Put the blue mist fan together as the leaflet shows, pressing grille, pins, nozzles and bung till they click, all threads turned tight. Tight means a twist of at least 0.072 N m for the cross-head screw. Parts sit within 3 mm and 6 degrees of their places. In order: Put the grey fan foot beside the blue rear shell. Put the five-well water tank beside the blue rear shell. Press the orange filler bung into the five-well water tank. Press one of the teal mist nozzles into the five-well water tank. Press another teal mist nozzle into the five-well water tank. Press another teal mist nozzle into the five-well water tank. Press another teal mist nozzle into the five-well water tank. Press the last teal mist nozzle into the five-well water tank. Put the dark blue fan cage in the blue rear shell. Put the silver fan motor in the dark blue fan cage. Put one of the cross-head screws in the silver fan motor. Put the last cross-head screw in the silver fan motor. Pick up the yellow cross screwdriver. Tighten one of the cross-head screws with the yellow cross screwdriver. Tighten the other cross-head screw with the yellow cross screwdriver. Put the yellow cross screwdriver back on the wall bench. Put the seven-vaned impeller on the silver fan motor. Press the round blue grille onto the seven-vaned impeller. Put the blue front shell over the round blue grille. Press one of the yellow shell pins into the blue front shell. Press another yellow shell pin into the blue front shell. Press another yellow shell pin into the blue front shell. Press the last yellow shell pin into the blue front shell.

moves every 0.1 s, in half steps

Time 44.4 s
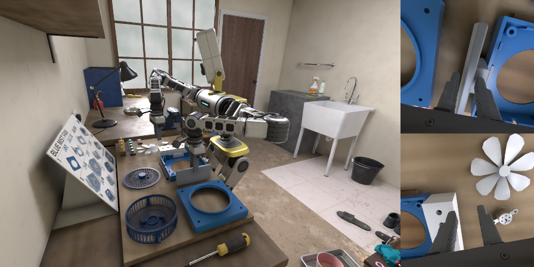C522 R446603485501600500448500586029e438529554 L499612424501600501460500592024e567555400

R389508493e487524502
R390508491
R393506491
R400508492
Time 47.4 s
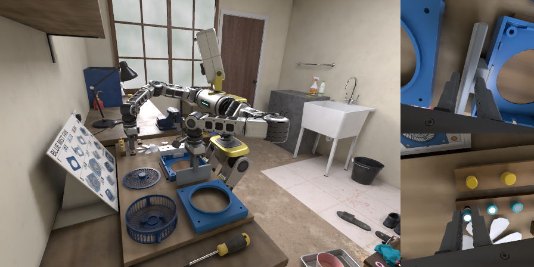C522 R414616483500600500448500586014e434545550 L499612424501600501460500592024e567555400

R511430499
R527440494
R546460490
R573482484e514468493
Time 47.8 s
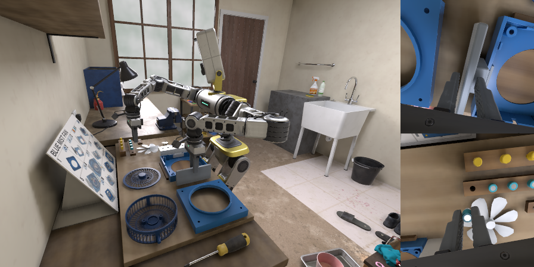C522 R421605481500600500449500586014e435538551 L499612424501600501460500592024e567555400

R595494480
R604500480
R604500480
R598502480
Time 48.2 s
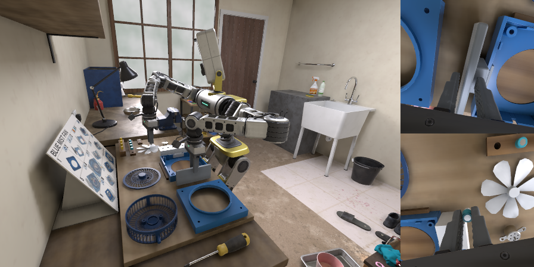C522 R443605477500600500448500586014e439532547 L499612424501600501460500592024e567555400

R589500480
R569500486
R545500492
R521500497
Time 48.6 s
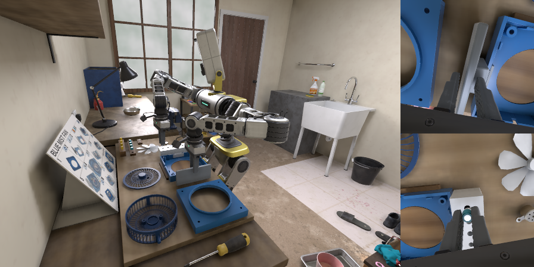C522 R457605474500600500448500586014e442530542 L499612424501600501460500592024e567555400

R506500500
hold
hold
R499510501
R499518501
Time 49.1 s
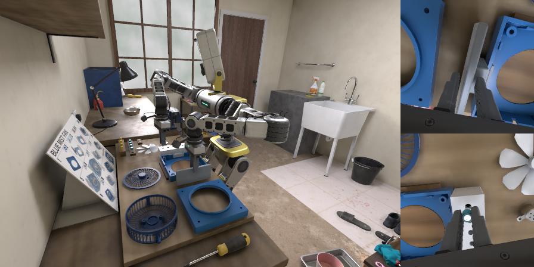C522 R457606474500600500448500586014e442530542 L499612424501600501460500592024e567555400

R499518501
R500512500
R500512500
R500510500
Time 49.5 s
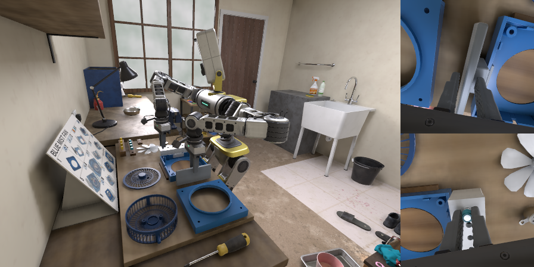C522 R457609475500600500448500586014e442532542 L499612424501600501460500592024e567555400

R500508500
hold
hold
R499512501
R499518501
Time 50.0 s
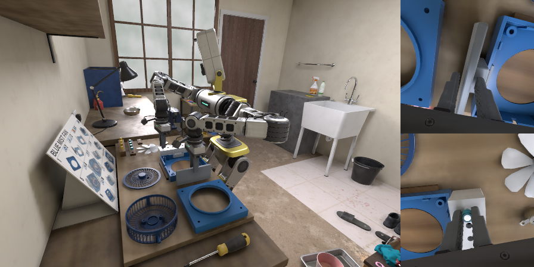C522 R457610474500600499448500586014e442532542 L499612424501600501460500592024e567555400

R499522501
R499526501
R500530500
R500532500
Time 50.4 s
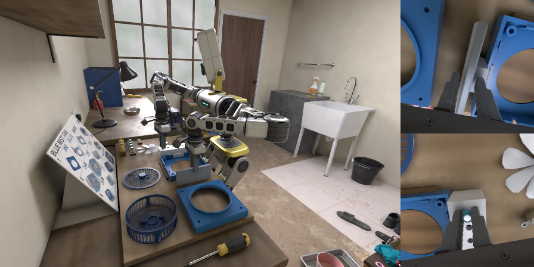C522 R457611474500600499449501586014e442533541 L499612424501600501460500592024e567555400

R499526501
R499516501
R499506501
R500500500
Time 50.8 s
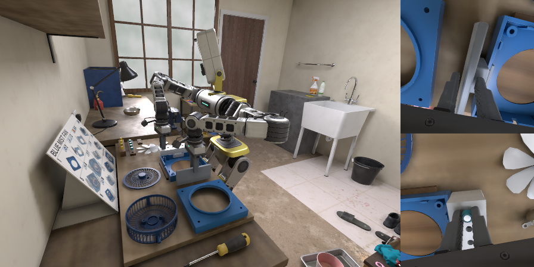C522 R457611474500600500449500586014e441533541 L499612424501600501460500592024e567555400

R500498500
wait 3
R500498500
hold
R500496500
hold
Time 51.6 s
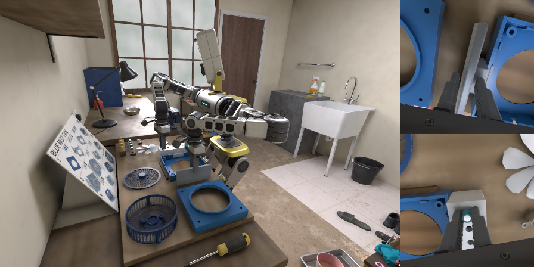C522 R457611474500600500448500586014e442533541 L499612424501600501460500592024e567555400

hold
hold
R500500500501500499512
R500498500
hold
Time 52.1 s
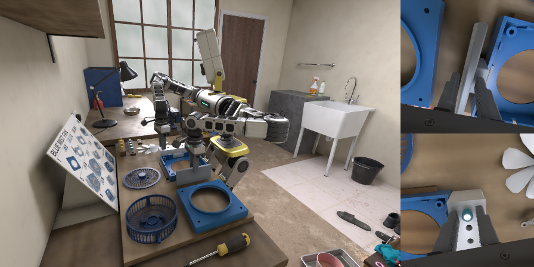C522 R457611474500600500448500586026e442533541 L499612424501600501460500592024e567555400

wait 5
R500502500
hold
R500502500
hold
hold
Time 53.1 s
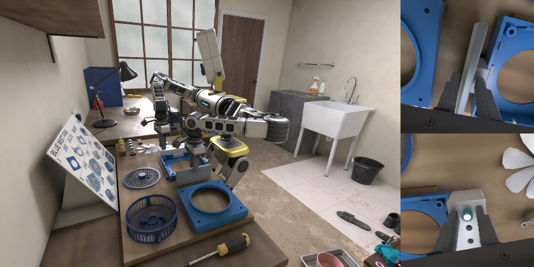C522 R457611474500600500448500586026e442533541 L499612424501600501460500592024e567555400

R501482501
R499464501
R492454503
R481458507
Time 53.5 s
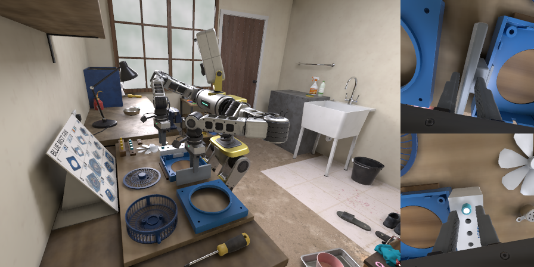C522 R456605475500600500448500586026e442530543 L499612424501600501460500592024e567555400

R453476517
R428494527
R409506534
R402510536
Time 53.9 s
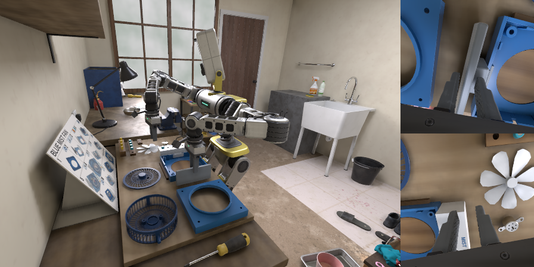C522 R442602480501600500448500586026e438531550 L499612424501600501460500592024e567555400

R397510537
R400510537
R403510537
R409512534
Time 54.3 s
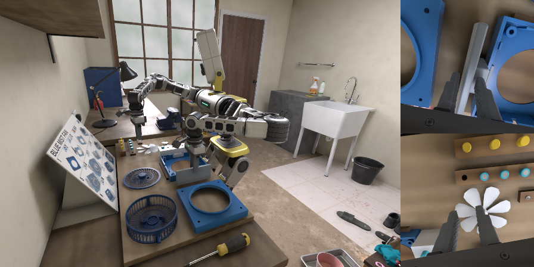C522 R420604488501600500448500586026e434536557 L499612424501600501460500592024e567555400

R433520524
R461532514e496514502
R483536507
R496536502
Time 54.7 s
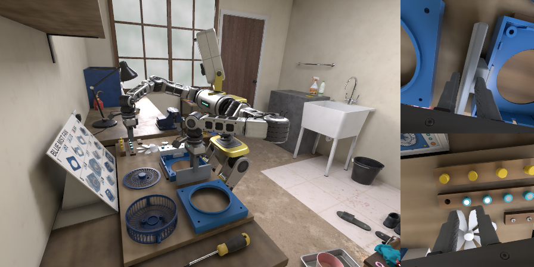C522 R410610492501600500448500586026e433540558 L499612424501600501460500592024e567555400

R500522500
hold
R501500499
hold
R501502499
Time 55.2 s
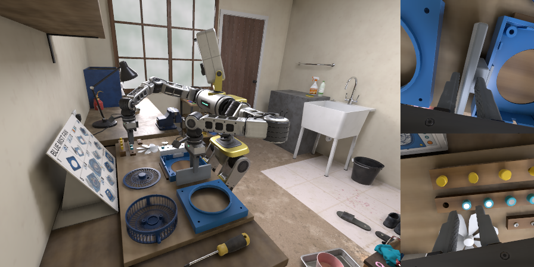C522 R410613492500600500448500586026e432541558 L499612424501600501460500592024e567555400

R501512499
R500526500
R500532500
R499530499
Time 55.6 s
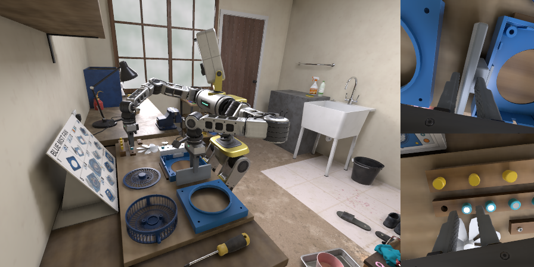C522 R410617491500600500448500586026e432544557 L499612424501600501460500592024e567555400

R500526500
R500522500
R500512500
R500504500
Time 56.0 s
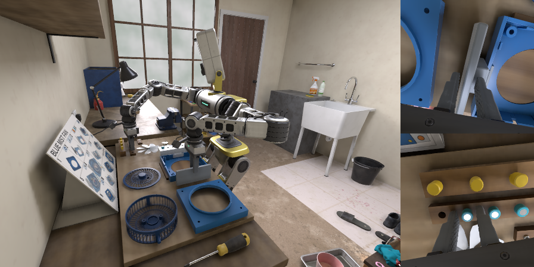C522 R410622491500600500448500586026e431546557 L499612424501600501460500592024e567555400

hold
R500500500500500500474
hold
hold
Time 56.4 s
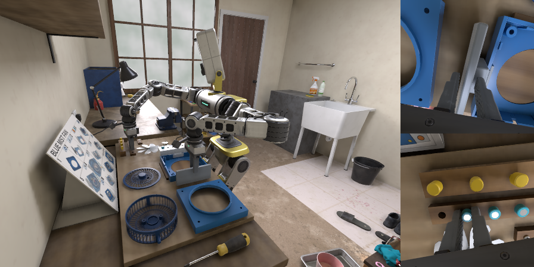C522 R410622491500600500448500586014e431546557 L499612424501600501460500592024e567555400

hold
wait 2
R500482500
R500462500
R501436499
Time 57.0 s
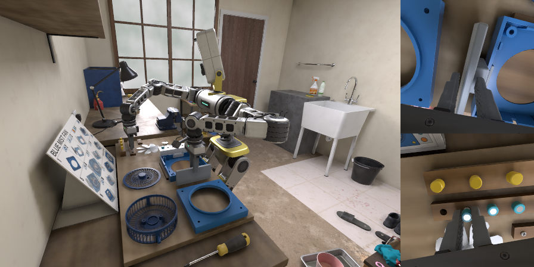C522 R410618491500600500448500586014e432544557 L499612424501600501460500592024e567555400

R507420498
R522428493
R542448489
R567468482
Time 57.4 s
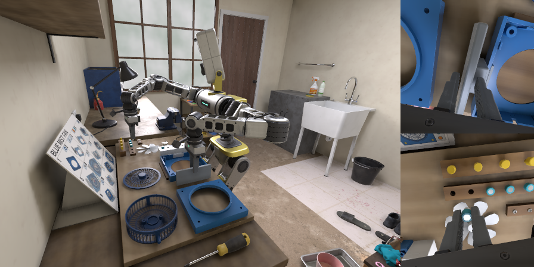C522 R415604490500600500448500586014e434536558 L499612424501600501460500592024e567555400

R588482476
R599490473
R602494473e518470476
R605496472e521472470
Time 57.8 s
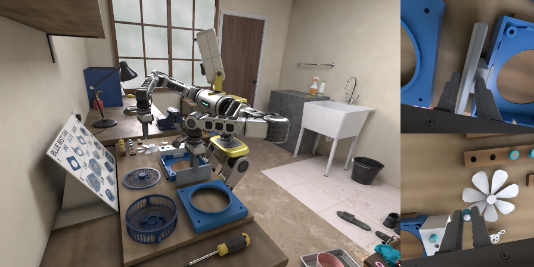C522 R435601485500600500448500586014e437530555 L499612424501600501460500592024e567555400

R602496473
R600496474
R595496474
R571504480
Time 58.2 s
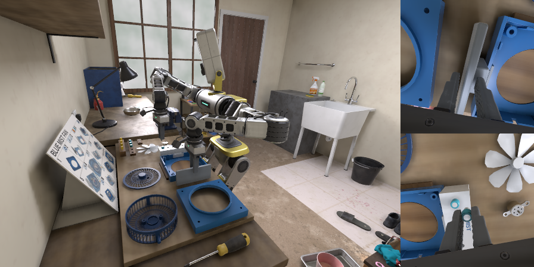C522 R457600479500600500448500586014e442526547 L499612424501600501460500592024e567555400

R543512487
R521524494
R507532498
R500522500
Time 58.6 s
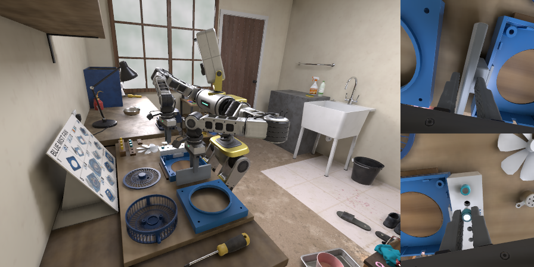C522 R463604477500600500448500586014e443527543 L499612424501600501460500592024e567555400

hold
hold
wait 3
R499500499
hold
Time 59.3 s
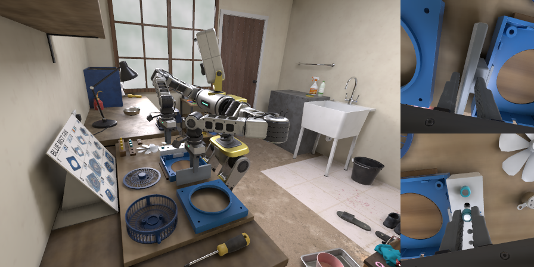C522 R463605477500600500448500586014e443528543 L499612424501600501460500592024e567555400

hold
hold
R500510500
R497522500
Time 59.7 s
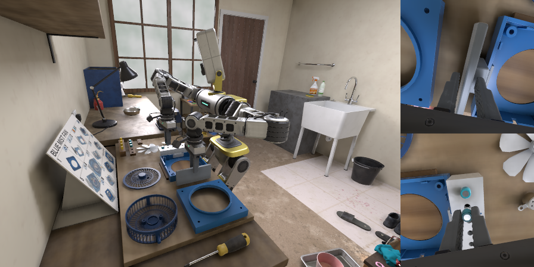C522 R463607477501600500448500586014e443528543 L499612424501600501460500592024e567555400

R497524500
R500518500
hold
R500508500
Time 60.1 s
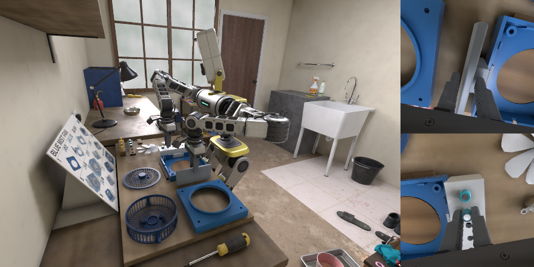C522 R463609477500600500448500586014e443530542 L499612424501600501460500592024e567555400

hold
hold
R500512500
R500518500
R500522500
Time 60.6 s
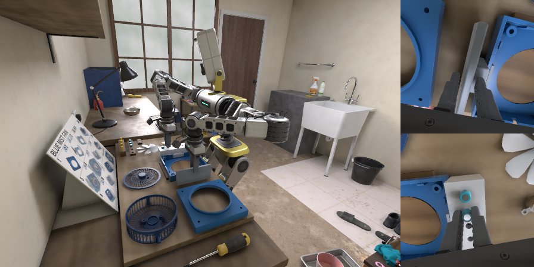C522 R463610477500600500448500586014e442530542 L499612424501600501460500592024e567555400

R500524500
R500530500
R500534500
R500528500
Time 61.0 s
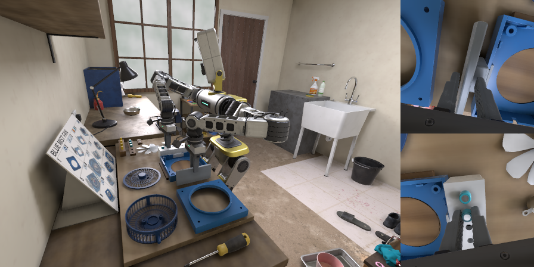C522 R463611477500600500448500586014e442531541 L499612424501600501460500592024e567555400

R500516500
R500506500
R500500500
R500498500
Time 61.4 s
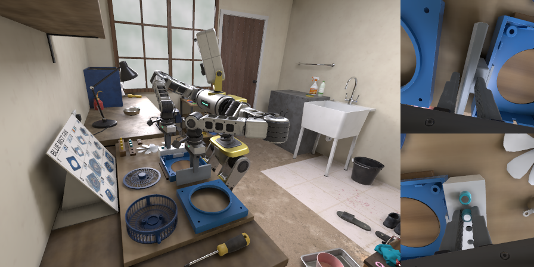C522 R463611477500600500448500586014e442531541 L499612424501600501460500592024e567555400

hold
hold
R500498500
R500498500500500500512
hold
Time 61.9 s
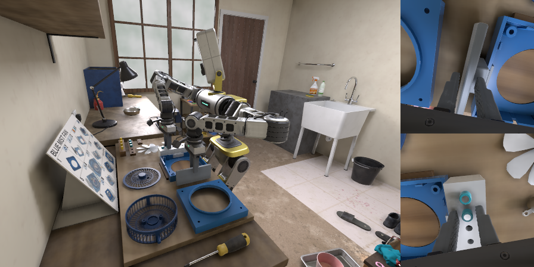C522 R463611477500600500448500586026e442531541 L499612424501600501460500592024e567555400

hold
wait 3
R500482500
R497464500
R492454503
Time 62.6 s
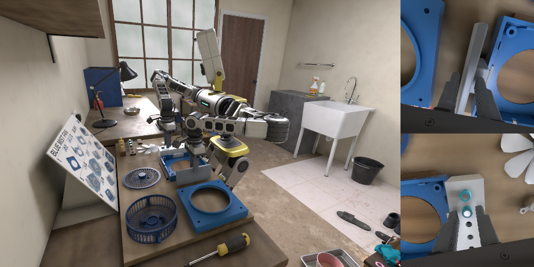C522 R463608477500600500448500586026e443529542 L499612424501600501460500592024e567555400

R482458508
R454474518
R429492528
R412504537
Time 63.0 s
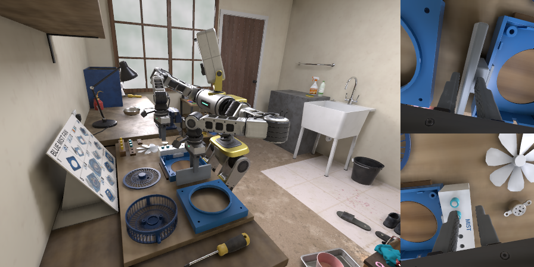C522 R453601481500600500448500586026e440528549 L499612424501600501460500592024e567555400

R403508540
R399508542
R399508542
R401510543e487514536
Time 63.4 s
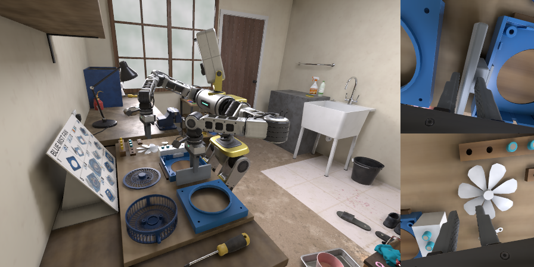C522 R432603490501600500448500586026e435532560 L499612424501600501460500592024e567555400

R402508541
R405508538
R412510537
R434520527
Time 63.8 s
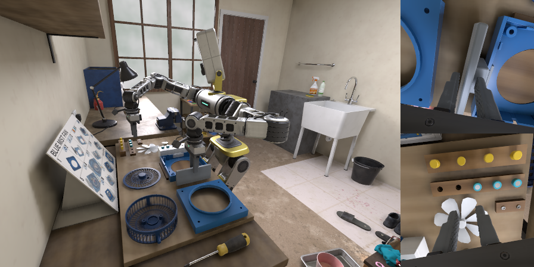C522 R411605498501600500448500586026e432536565 L499612424501600501460500592024e567555400

R461530517
R483536507
R496534502
R501522499
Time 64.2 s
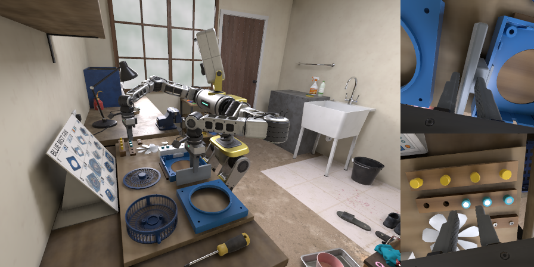C522 R406612500501600500448500586026e431541566 L499612424501600501460500592024e567555400

hold
hold
hold
hold
R499512499
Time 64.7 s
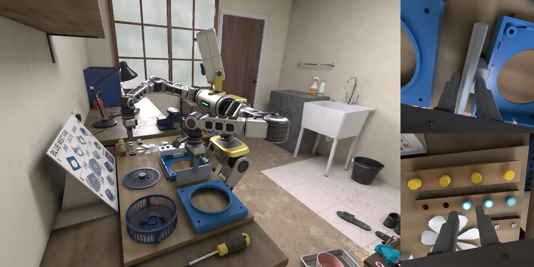C522 R406613500500600500448500586026e431541566 L499612424501600501460500592024e567555400

R500526497
R501534499
R500532500
R500526500
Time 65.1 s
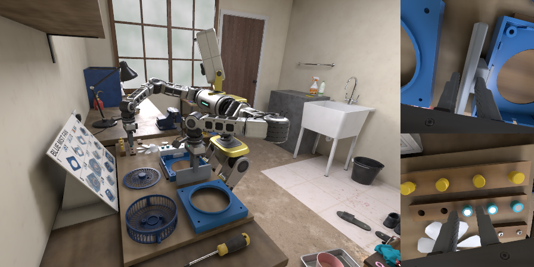C522 R406619500500600500448500586026e430544565 L499612424501600501460500592024e567555400

R500522500
hold
R500504500
R500500500500500500474
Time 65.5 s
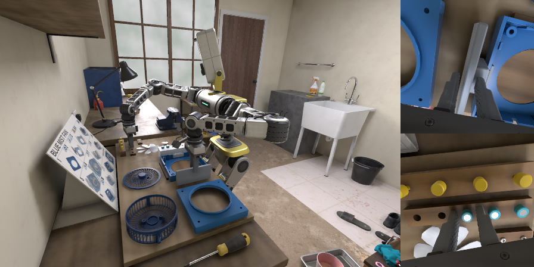C522 R406622500500600500448500586026e430546564 L499612424501600501460500592024e567555400

hold
hold
hold
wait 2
R500482500
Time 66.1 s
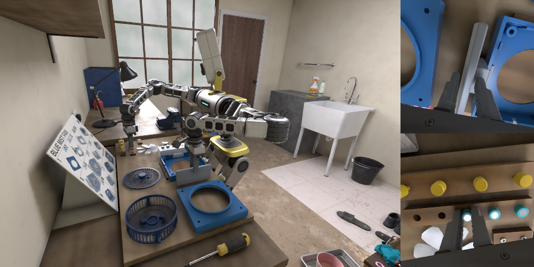C522 R406622500500600500448500586014e430546564 L499612424501600501460500592024e567555400

R501460499
R501436499
R507424498
R519428493
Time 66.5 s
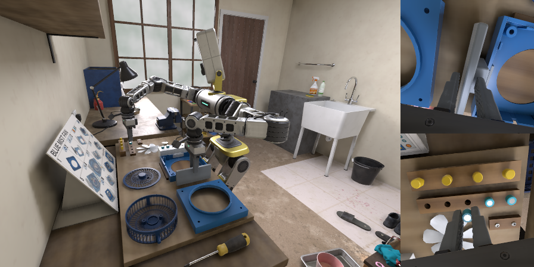C522 R406610500500600500448500586014e431540566 L499612424501600501460500592024e567555400

R539446486
R564468479e512466495
R586484472
R597492469
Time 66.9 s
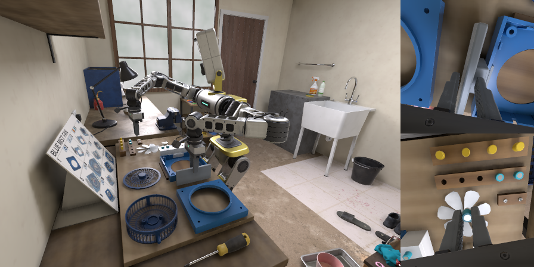C522 R420601495500600500448500586014e434533565 L499612424501600501460500592024e567555400

R601496467
R601496467
R601496467
R601494467
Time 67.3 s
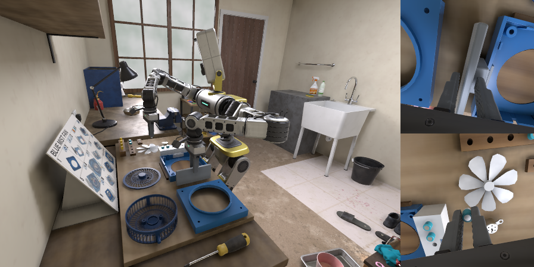C522 R442600488500600500448500586014e437528558 L499612424501600501460500592024e567555400

R601496467
R599496467
R590498470
R568506477e525486460
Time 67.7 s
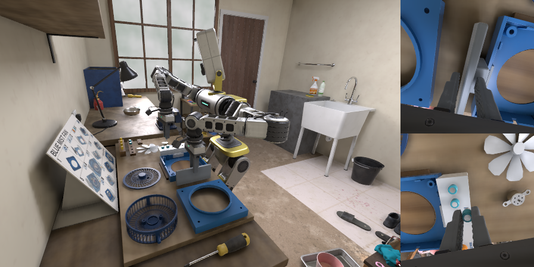C522 R461600482500600500448500586014e442525548 L499612424501600501460500592024e567555400

R543514485e517494472
R519524493
R507530498
R500522500
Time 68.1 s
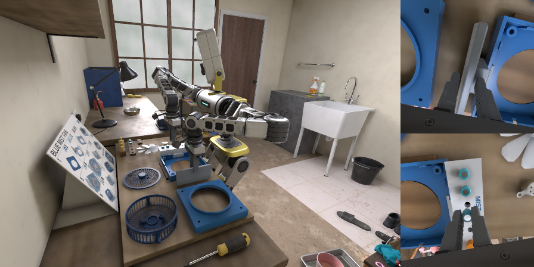C522 R469604480500600500448500586014e444525543 L499612424501600501460500592024e567555400

hold
hold
hold
R499510501
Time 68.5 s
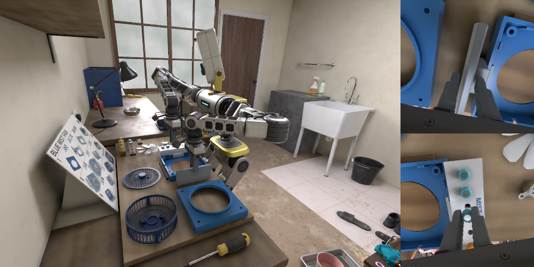C522 R469606480500600500448500586014e444526543 L499612424501600501460500592024e567555400

R499522501
R500524500
R500518500
R500510500
